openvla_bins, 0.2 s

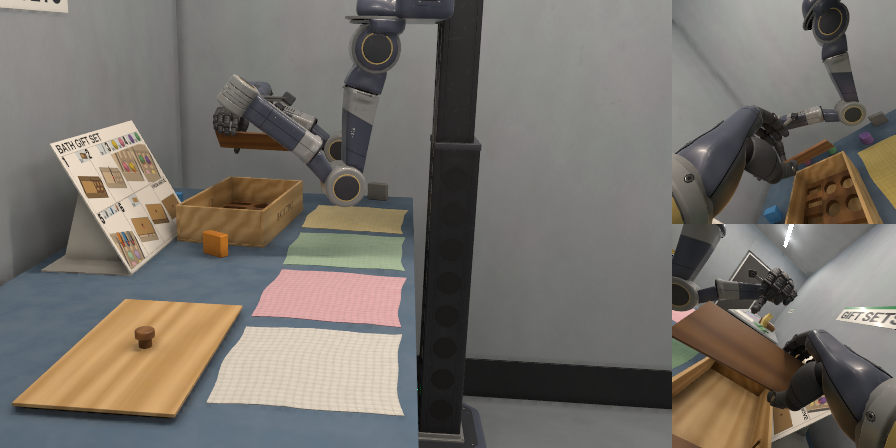R -262 -217 1808, -7 89 -46, -6 -46 -89, 63, tips 15 9 124, 21 87 125, 4 87 125, -13 88 121, -27 84 109. L -171 -260 1700, 5 51 86, -8 86 -50, 40, tips 15 -19 124, 21 -74 125, 4 -75 125, -12 -75 122, -28 -77 109. Base. Camera 475, 2 -97 -26

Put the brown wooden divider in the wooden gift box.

131 127 119 121 128 128 129 128 128 128 128 128 128 128 128 128 128 128 128 128 128 128 128 128 128 128 128 128 107 128 128 128 128 128 128 128 128 128 128 128 128 128 128 128 128 128 128
